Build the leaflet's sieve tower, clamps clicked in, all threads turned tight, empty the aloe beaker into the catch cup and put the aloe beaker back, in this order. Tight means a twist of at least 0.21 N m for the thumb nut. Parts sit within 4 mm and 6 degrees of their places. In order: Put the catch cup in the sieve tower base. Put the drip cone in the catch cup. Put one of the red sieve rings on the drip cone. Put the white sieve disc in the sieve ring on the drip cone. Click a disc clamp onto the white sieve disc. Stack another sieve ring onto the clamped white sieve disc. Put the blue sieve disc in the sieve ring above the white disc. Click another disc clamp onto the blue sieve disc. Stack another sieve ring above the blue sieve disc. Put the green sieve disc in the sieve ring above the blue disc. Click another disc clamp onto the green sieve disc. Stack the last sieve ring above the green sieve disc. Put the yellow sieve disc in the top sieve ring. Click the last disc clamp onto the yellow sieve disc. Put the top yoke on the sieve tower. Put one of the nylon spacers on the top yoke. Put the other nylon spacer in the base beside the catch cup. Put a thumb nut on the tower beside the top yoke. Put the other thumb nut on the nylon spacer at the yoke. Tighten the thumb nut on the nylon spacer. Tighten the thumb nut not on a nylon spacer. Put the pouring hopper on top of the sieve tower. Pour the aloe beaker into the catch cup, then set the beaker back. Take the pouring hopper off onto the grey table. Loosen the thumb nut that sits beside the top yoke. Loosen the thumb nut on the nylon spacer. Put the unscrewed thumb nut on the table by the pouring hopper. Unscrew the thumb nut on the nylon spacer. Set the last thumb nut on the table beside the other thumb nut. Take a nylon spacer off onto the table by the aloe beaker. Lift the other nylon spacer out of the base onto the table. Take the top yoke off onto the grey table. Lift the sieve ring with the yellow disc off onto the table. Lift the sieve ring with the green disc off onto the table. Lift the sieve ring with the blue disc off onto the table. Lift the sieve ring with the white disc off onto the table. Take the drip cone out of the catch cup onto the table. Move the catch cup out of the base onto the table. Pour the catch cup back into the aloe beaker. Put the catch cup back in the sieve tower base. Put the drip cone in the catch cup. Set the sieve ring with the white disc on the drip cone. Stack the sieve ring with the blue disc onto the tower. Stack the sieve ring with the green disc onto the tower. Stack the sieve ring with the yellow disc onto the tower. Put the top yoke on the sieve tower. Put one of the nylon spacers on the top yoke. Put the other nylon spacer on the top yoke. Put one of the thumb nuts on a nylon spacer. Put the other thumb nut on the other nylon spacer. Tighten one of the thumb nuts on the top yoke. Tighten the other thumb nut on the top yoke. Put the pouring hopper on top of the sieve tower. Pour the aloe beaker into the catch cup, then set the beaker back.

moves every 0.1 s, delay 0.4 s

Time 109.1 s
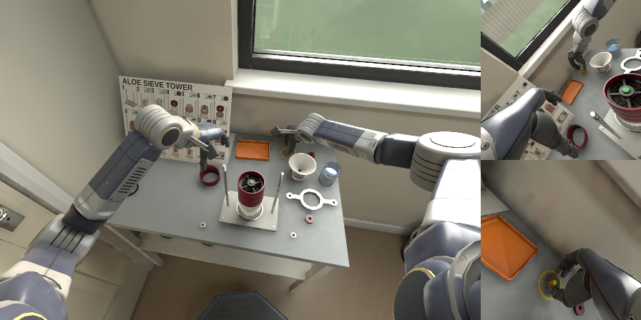C551 R547656395501600500499500600024t515527624i524566625m507566625r490540566l478539559e591572311 L478620353502600505445505417092t515507625i524400625m506400626r490460566l479461559e411606282 E495552

L491535510
L495522506500501500500
L497510502
R500499498
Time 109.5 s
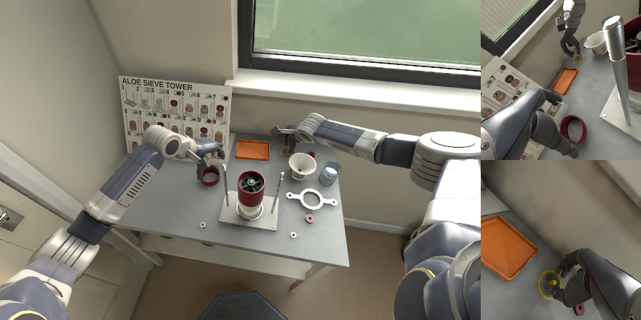C551 R547656395501600500499500600024t515527624i524566625m507566625r490540566l478539559e591572311 L472642360501600501439502421092t515507625i524400625m506400626r490460566l479461559e411610277 E495552

hold
hold
hold
L501506499500501501500
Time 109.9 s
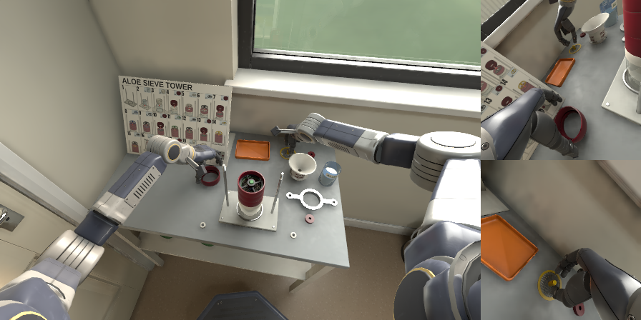C551 R547655395501600500499500600024t515527624i524566625m507566625r490540566l478539559e591572310 L469654363501600500437500422092t515507625i524400625m506400626r490460566l479461559e413611277 E495552

L501512499
L500513498
L500511498
L500506499501500501500
